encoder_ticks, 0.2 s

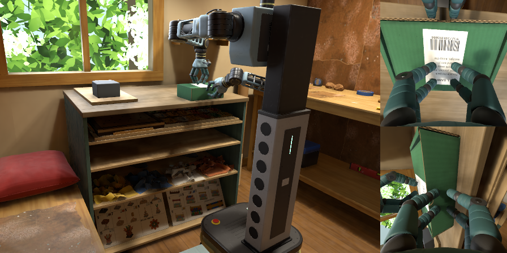R joints -8 10 -58 117 -53 -71 -120, 399 -3 900, 87 0 -50, -50 0 -87, 11, tips 19 -14 131, 19 14 131, -19 13 131, -19 -14 131. L joints 86 10 -97 72 87 -80 -26, 514 0 942, 3 0 -100, -1 100 0, 26, tips 19 21 131, 19 -21 131, -19 -21 131, -19 21 131. Torso joints 747. Base. Camera -850 997 1180, 79 -54 -29, -56 -83 4
1951,2157,1392,3380,1446,1241,682,11,19,-14,131,19,14,131,-19,13,131,-19,-14,131,3023,2159,941,2871,3037,1135,1747,26,19,21,131,19,-21,131,-19,-21,131,-19,21,131,747,0,0,2048

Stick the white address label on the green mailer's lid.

1952,2158,1392,3380,1446,1241,682,12,19,-13,131,19,14,131,-19,14,131,-19,-14,131,3016,2163,934,2885,3025,1145,1759,26,19,21,131,19,-21,131,-19,-21,131,-19,21,131,747,0,0,2048
